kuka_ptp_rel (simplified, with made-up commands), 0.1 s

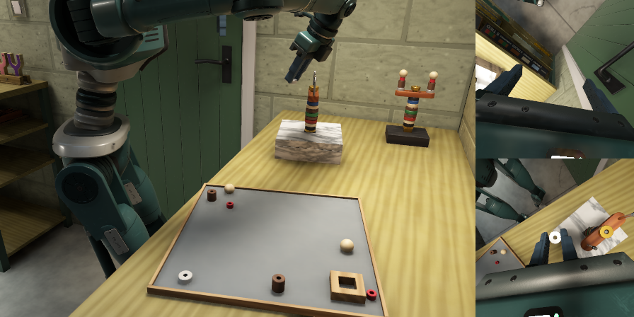R joints 101 26 -102 74 -49 85 -89, 482 -68 234, -34 36 -87, 73 68 -1, 21. L joints -5 111 21 122 115 -91 37, 330 350 305, 0 0 -100, 0 100 0, 110. Torso joints 459. Base. Camera 220 -1041 436, 11 91 -40, 99 -12 1

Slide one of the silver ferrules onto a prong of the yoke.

R: PTP_REL {A1 -0.33, A2 -3.64, A3 0.53, A4 -5.83, A5 0.31, A6 0.35, A7 1.03}
R: GRIP(0.0)
